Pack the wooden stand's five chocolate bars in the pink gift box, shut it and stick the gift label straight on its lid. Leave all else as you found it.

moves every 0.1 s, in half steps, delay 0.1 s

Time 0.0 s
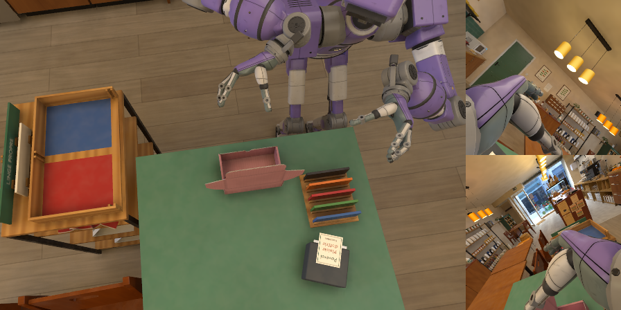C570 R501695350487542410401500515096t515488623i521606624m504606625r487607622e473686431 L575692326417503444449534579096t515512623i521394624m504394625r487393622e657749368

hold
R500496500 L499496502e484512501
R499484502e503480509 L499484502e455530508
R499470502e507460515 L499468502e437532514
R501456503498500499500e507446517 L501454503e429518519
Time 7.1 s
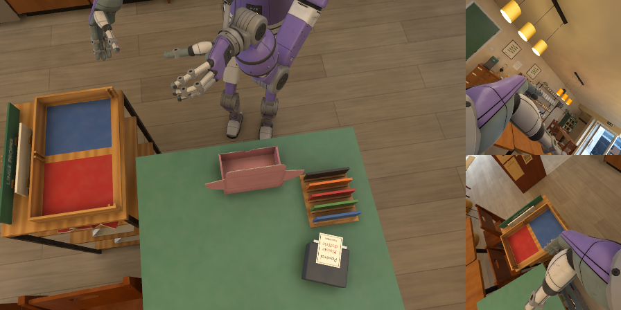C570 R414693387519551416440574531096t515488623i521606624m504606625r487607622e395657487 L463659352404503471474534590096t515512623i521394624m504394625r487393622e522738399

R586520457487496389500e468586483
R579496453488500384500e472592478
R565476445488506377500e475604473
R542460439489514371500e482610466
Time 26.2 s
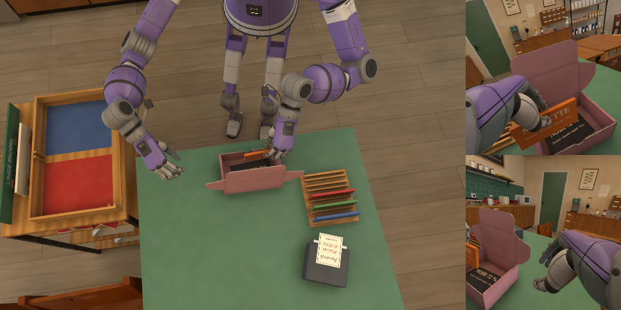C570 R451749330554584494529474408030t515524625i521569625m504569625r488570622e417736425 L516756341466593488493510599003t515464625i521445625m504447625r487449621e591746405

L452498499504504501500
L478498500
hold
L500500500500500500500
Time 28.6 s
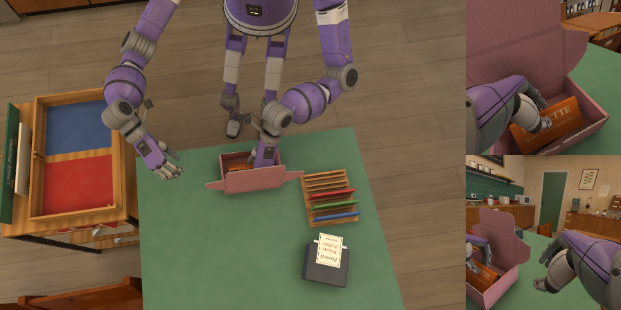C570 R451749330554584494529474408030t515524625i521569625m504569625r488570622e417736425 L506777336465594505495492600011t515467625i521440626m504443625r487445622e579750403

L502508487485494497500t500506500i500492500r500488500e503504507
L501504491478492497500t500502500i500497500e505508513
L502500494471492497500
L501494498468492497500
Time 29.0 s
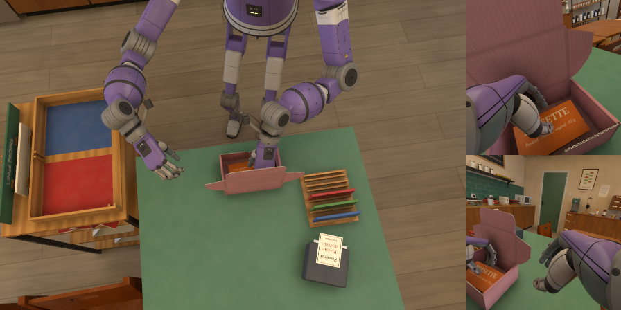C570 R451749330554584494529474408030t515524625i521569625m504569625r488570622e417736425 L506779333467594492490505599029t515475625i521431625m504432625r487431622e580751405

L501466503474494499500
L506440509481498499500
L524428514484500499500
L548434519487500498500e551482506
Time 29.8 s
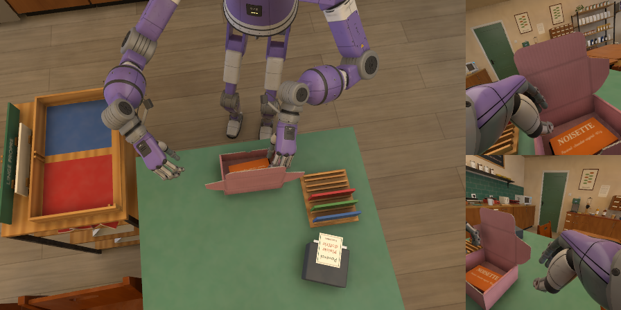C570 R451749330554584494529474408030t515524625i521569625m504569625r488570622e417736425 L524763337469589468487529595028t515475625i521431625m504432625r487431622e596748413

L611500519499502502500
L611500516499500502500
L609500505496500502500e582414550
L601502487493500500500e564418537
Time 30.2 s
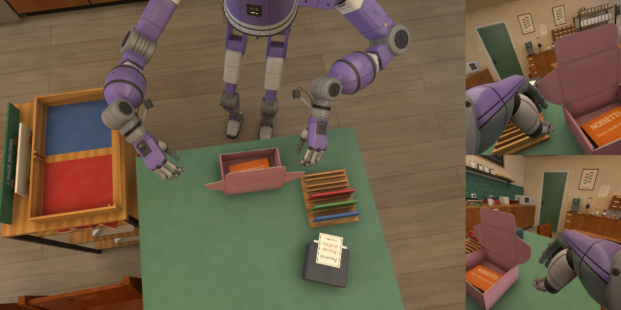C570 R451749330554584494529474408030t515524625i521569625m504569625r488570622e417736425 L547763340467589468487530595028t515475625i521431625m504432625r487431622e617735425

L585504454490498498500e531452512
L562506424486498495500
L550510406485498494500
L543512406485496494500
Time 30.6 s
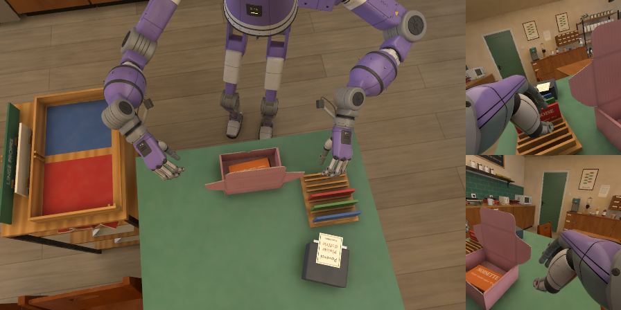C570 R451749330554584494529474408030t515524625i521569625m504569625r488570622e417736425 L564764328469586460488538592028t515475625i521431625m504432625r487431622e625725429

L536518420486496495500
L529520440488498496500
L516514467
hold
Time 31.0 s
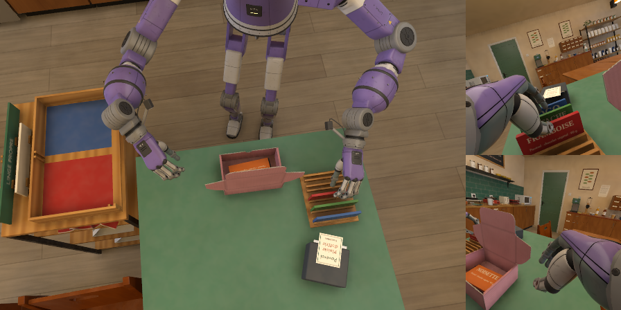C570 R451749330554584494529474408030t515524625i521569625m504569625r488570622e417736425 L572767312472583452487546588028t515475625i521431625m504431625r487431622e619732422

L498502499
hold
L500502500t500495500i500503500m500503500r500504500
L500514500i500505500m500505500r500506500
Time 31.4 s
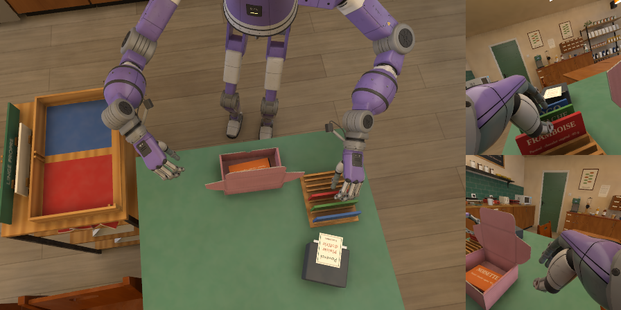C570 R451749330554584494529474408030t515524625i521569625m504569625r488570622e417736425 L571767312472583452487547588028t515474625i521431625m504432625r487431622e618732422

L500528500i500505500m500505500
L500536500t500495499m500501500
L500534500t500499500m500501500
L500522500m500501500
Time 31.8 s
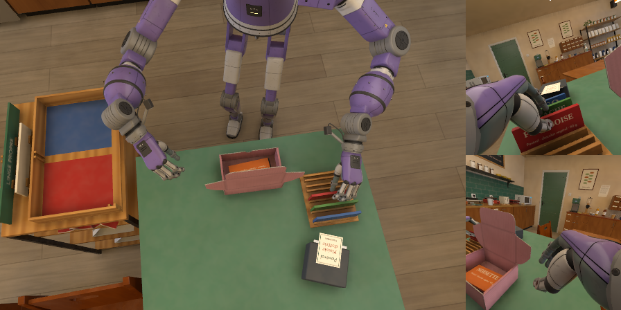C570 R451749330554584494529474408030t515524625i521569625m504569625r488570622e417736425 L572773312472583452487547588017t515468624i521437625m504436625r487437622e617735423

hold
hold
hold
Lt500494500i500505500m500505500r500506500
hold
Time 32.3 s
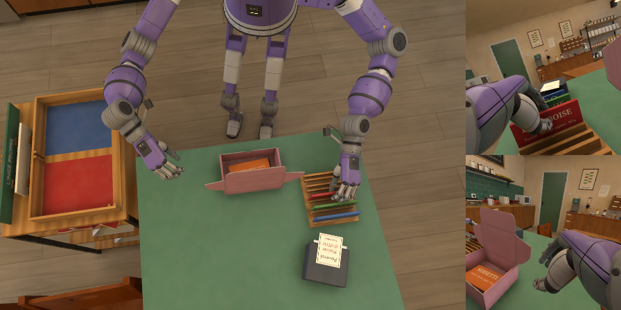C570 R451749330554584494529474408030t515524625i521569625m504569625r488570622e417736425 L571775312472583452487547588017t515469625i521437625m504437625r487437622e615737423

Lt500494500i500506500m500505500r500506500
Lt500499500i500502500m500505500r500506499
Li500501499m500505500r500506500
Lm500506500
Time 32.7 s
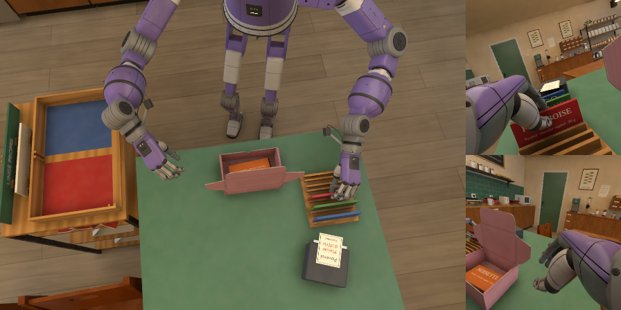C570 R451749330554584494529474408030t515524625i521569625m504569625r488570622e417736425 L571775312472583452487547588009t515466625i521441626m504444626r487445622e615737423

Lt500493498i500504499m500501499r500501500
Lt501486495i500507498m500501498r501503499
Lt501480493i500510497m501503497r501504498
Lt501480493i499510497m501505498
L500480500
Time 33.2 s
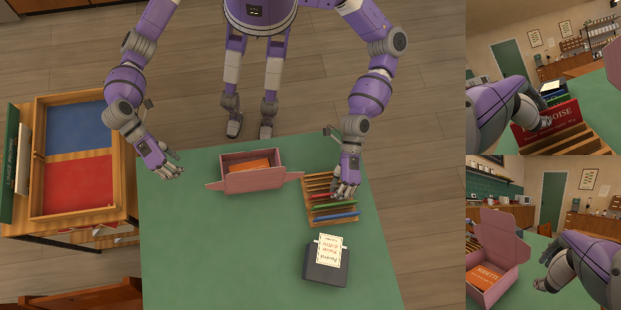C570 R451749330554584494529474408030t515524625i521569625m504569625r488570622e417736425 L571775312472583452487546588005t516464625i521443625m504445625r487447622e616737423

L500448500
L497430518502500501500e536448501
L495434550506502502500
L489454580510502502500
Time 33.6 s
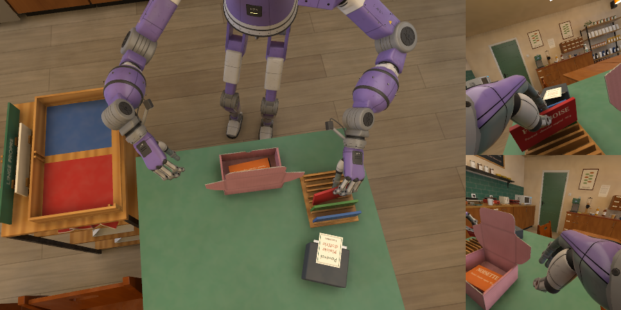C570 R451750330554584494529474408030t515524625i521569625m504569625r488570622e417736425 L571763317472584453488545588003t516463624i520443625m505446625r488449621e622727424

L484468596514502505500
L464480597518502505500i500510496r500501499
L437484580521502505500
L414486555523502506500
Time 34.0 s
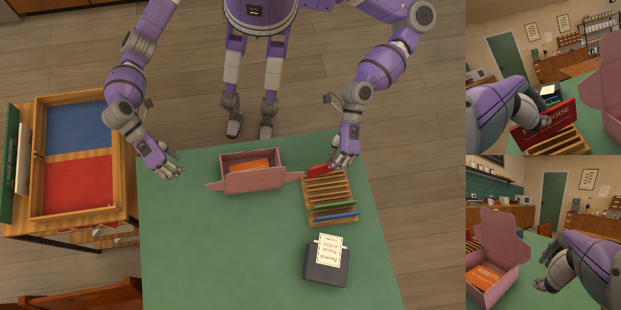C570 R451749330554584494529474408030t515524625i521569625m504569625r488570622e417736425 L564758336469588463487534593003t516463624i521444625m505446625r487449621e629717430

L396490530523502506500
L387494512522504503500
L385494505520506502500
L384496502516506501500e411564424
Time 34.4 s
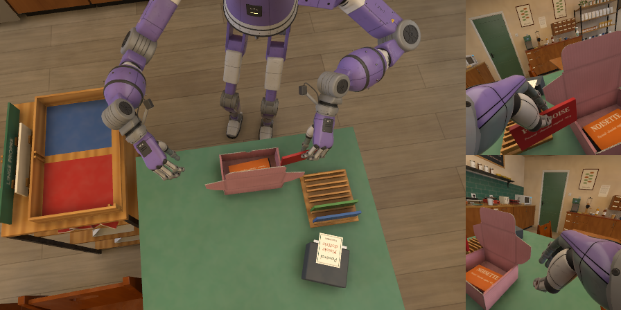C570 R451749330554584494529474408030t515524625i521569625m504569625r488570622e417736425 L544757341466591476488521597003t516463624i521444625m505446625r487449621e621728422

L384498500513508499500
L387498497511510498500
L387498497511510498500
L400498497508508498500
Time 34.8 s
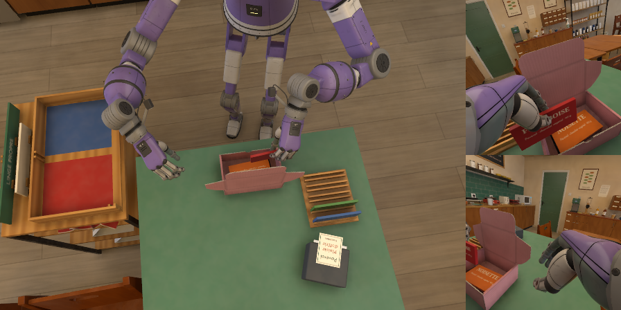C570 R451749330554584494529474408030t515524625i521569625m504569625r488570622e417736425 L520756341466593487494511599003t516463624i521444625m505446625r487449621e601740407

L417498496506506499500
L448500498504504501500
L476500500
L496500502500500500500
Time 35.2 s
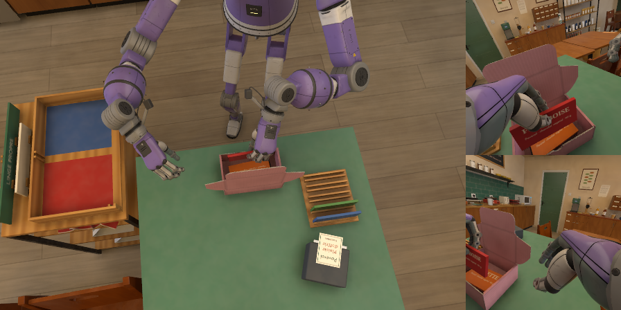C570 R450749330554584494529474408030t515524625i521569625m504569625r488570622e417736425 L505756341466594493498507600003t516463624i521444625m505446625r487449621e584744398

L502498501
hold
L499512497504500501500
L501534496510500500500e503500502
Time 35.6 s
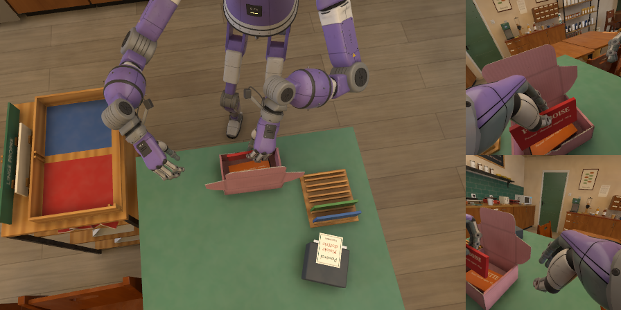C570 R451749330554584494529474408030t515524625i521569625m504569625r488570622e417736425 L505757341466594494498506600003t516463624i521444625m505446625r487449621e584744398

L502552494514500500500
L502556494516500501500
L500554493516500501500
L500552493516500501500
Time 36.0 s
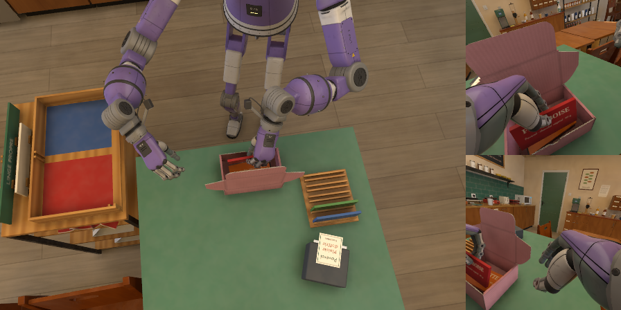C570 R451749330554584494529474408030t515524625i521569625m504569625r488570622e417736425 L505768340466594504498495600003t516463624i521444625m505446625r487449621e584745400

L501538496512500501500
hold
L500504500
hold
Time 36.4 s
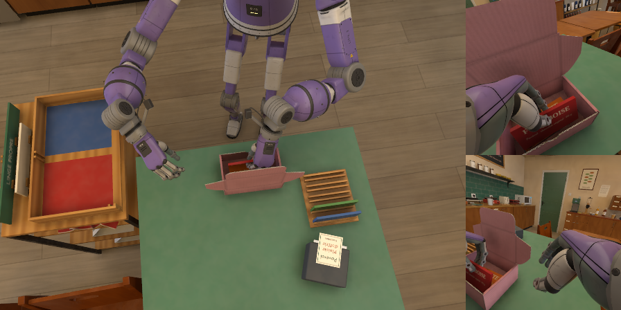C570 R451749330554584494529474408030t515524625i521569625m504569625r488570622e417736425 L505773339465593509498489599003t516463624i521444625m505446625r487448621e583746400

hold
L501500496t500491497i500505498m500502499r500501500
L501502491t501500500i500500501m500501500r500501500
L501504488t500501500i500499500m500499500r500499500
L501504488498500499500t500501500i500499500m500498500r500498499
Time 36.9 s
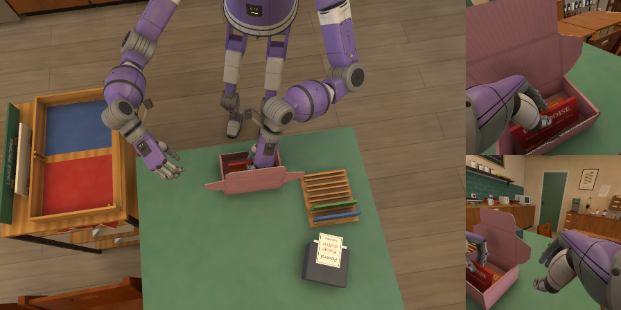C570 R451749330554584494529474408030t515524625i521569625m504569625r488570622e417736425 L506774338465593509498489599005t516464625i521443626m505446626r487448622e583746400

L502508487496498499500t500502499i500498499m500497499r500497500
L502510487493496500500t500502500i500497500m500497500r500497500
L502512487493494500500t499508500i500491500m500490500r500491500
L503512485493494500500t499510500i500488499m500489500r500487500
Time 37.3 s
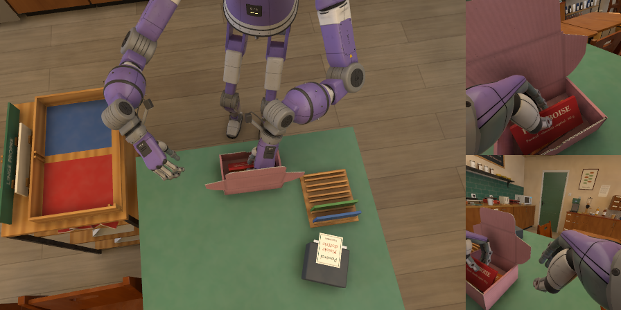C570 R451749330554584494529474408030t515524625i521569625m504569625r488570622e417736425 L506775336465594506496492600010t516466624i521440625m504443625r487445621e582746400

L502508487487494498500t499507500i500492500r500488500
L501504488478492497500i500497500
L500502493471492497500i500501500
L499494497468492497500i500502500
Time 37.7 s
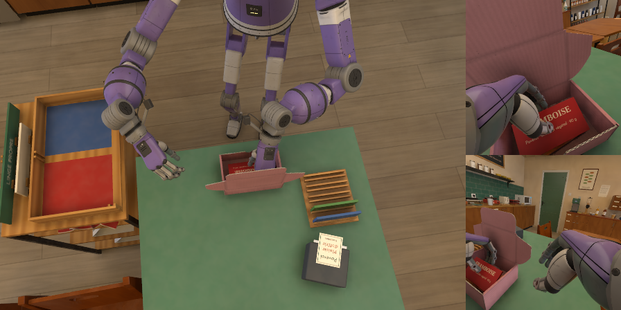C570 R451749330554584494529474408030t515524625i521569625m504569625r488570622e417736425 L506777332467594495491502600029t515475624i521430625m504432625r487432621e582748402

L501468506472494498500m499499500e510506514
L508442510480498498500
L530434513484500499500
L554448518487500498500
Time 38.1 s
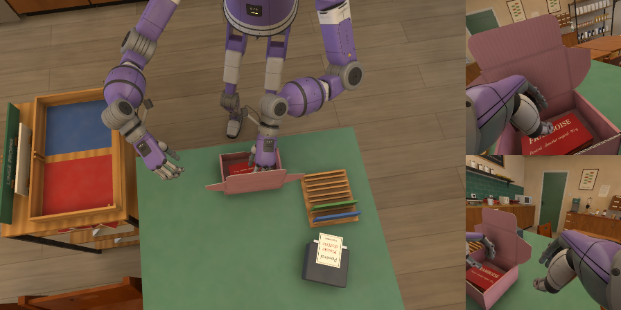C570 R450749330554584494529474408030t515524625i521569625m504569625r488570622e417736425 L507770332468592475488522597029t515475625i521431625m504432625r487431621e584749405

L580468519490500500500
L595488517e596464540
L603498516499502502500
L605502517499500502500
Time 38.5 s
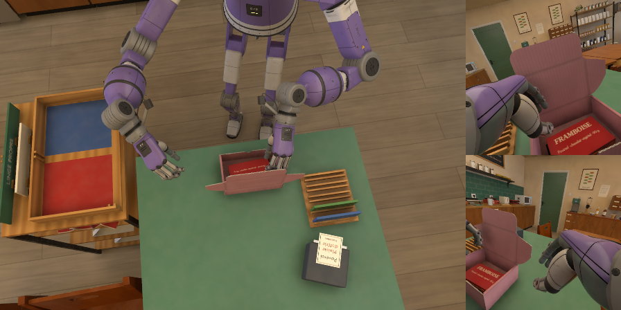C570 R451749330554584494529474408030t515524625i521569625m504569625r488570622e417736426 L525763336469590469488529595029t515475625i521432625m503432625r487431621e604742413

L605502517499500502500
L602500515499500502500
L600500506496500502500e577410546
L598502492494500501500
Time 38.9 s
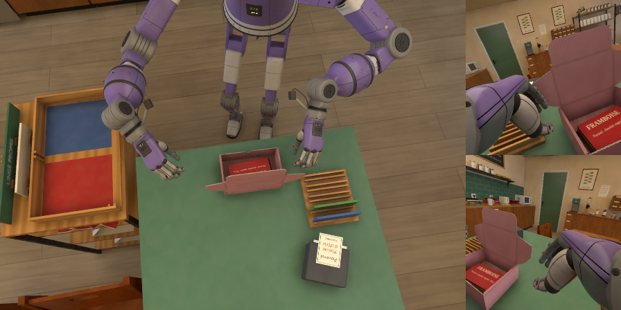C570 R451749330554584494529474408030t515524625i521569625m504569625r488570622e417736426 L544763339467589468488530595029t515475625i521432625m503432625r487431621e619731422

L583504460494500498500
L563506430491498496500
L545504410488498496500
L537506404488498496500
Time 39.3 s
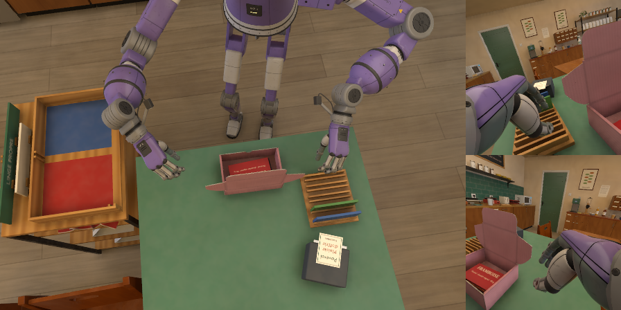C570 R451749330554584494529474408030t515524625i521569625m504569625r488570622e417736426 L561763331468587463488535593029t515475625i521432625m503432625r487431621e626720426

L533508403489496495500
L532510408487496494500
L529514423488498496500
L526518445490500498500
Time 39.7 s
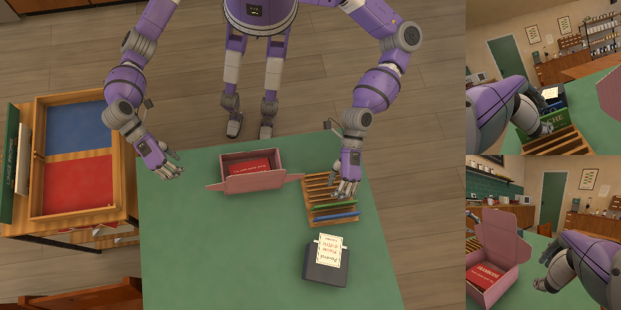C570 R451749330554584494529474408030t515524625i521569625m504569625r488570622e417736426 L569765311471585456488543590029t515475625i521432625m503432625r487431621e620727418

L516516470
hold
hold
hold
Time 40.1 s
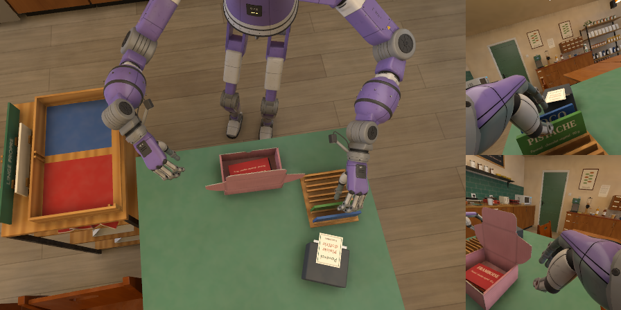C570 R451749330554584494529474408030t515524625i521569625m504569625r488570622e417736426 L573767304472583452488547588029t515475625i521432625m503432625r487431621e616729415

L498514499t500494500i500505500m501505500r500504500
L498528499
L500536500i500505500r500504500
L500534500t500496499m500501500r500503500
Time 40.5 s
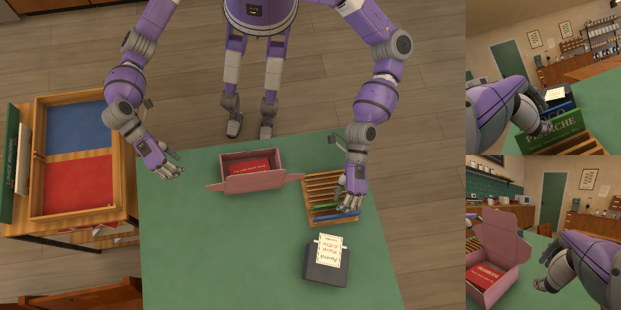C570 R451749330554584494529474408030t515524625i521569625m504569625r488570622e417736426 L573770303472583452488547588021t515471625i521435625m504435625r487434621e615731415

L500520500t500499500i500501500m500501500r500501500
L500508500r500501500
Lt500501500
hold
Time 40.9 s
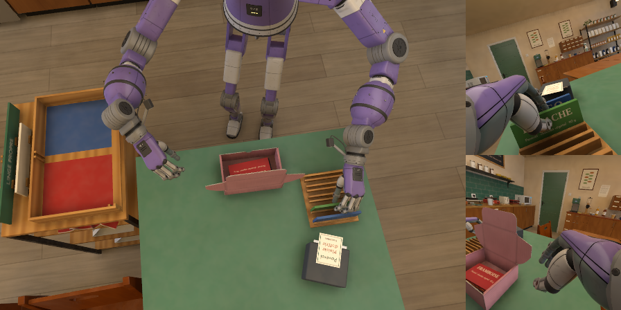C570 R451749330554584494529474408030t515524625i521569625m504569625r488570622e417736426 L573775303472583452488547588017t515469624i521437625m504437625r487437621e613734416

Lt500497500i500503500m500502500r500502500
Lt500496500i500505500m500504500r500504500
Lt500496500i500505500m500504500
Lt500495500i500505500m500504500r500504500
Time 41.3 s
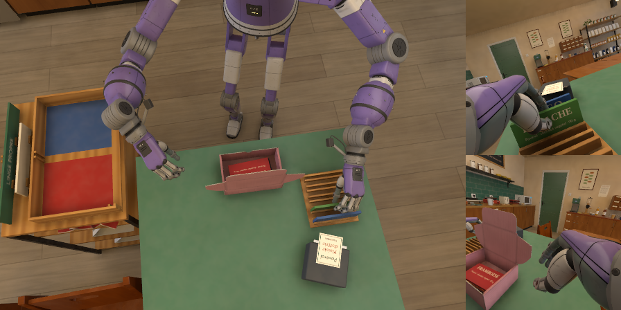C570 R451749330554584494529474408030t515524625i521569625m504569625r488570622e417736426 L573775303472583452488547588013t515467624i521440626m504439625r487439621e613734416

Lt500501500i500501500m500504500r500504500
Lm500505500r500504500
Lm500505500r500504500
Lm500505500r500504500
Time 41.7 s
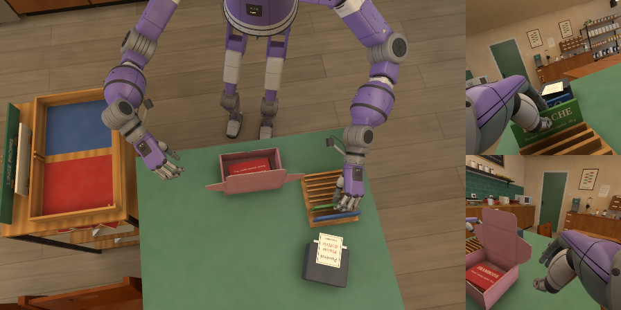C570 R451749330554584494529474408030t515524625i521569625m504569625r488570622e417736426 L573775304472583452488547588009t515467625i521442626m504445625r487444621e613734416

Lt500495499i500503499m500500499r500505500
Lt501488497i500506498m500501499
Lt501482495i500509497m500502498r500502500
Lt501482494i499510497m500504498r501503499
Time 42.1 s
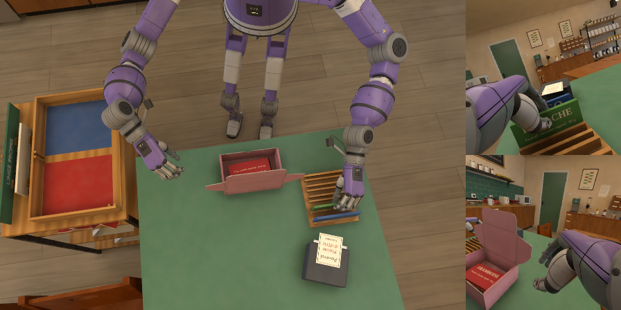C570 R451749330554584494529474408030t515524625i521569625m504569625r488570622e417736426 L573775304472583452488547588006t515466624i521443625m504446625r487448622e613734416

L500494500m500505498r501504498
L500468500i499510496e515478496
L499438504e527460497
L496430531503500502500
